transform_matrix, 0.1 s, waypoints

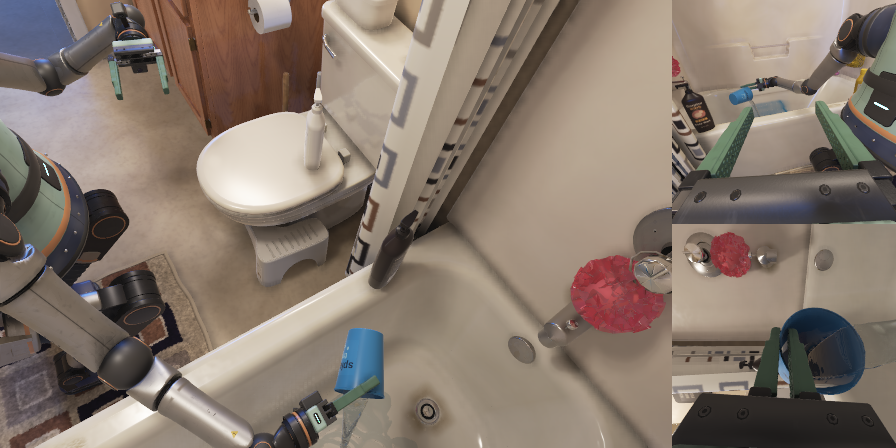R 499 -657 187, 100 -1 -7, -7 6 -100, 9. L 370 65 378, -22 -97 -7, -98 22 2, 80. Camera 273 -712 998, 37 40 -84, 84 -54 12
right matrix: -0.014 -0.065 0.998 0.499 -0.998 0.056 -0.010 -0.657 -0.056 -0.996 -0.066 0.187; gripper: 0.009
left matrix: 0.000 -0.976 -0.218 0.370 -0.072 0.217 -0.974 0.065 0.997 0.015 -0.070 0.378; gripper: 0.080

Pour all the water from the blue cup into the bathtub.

right matrix: -0.047 0.012 0.999 0.499 -0.974 0.219 -0.049 -0.659 -0.220 -0.976 0.002 0.183; gripper: 0.000
left matrix: 0.000 -0.976 -0.217 0.370 -0.072 0.217 -0.974 0.065 0.997 0.015 -0.070 0.378
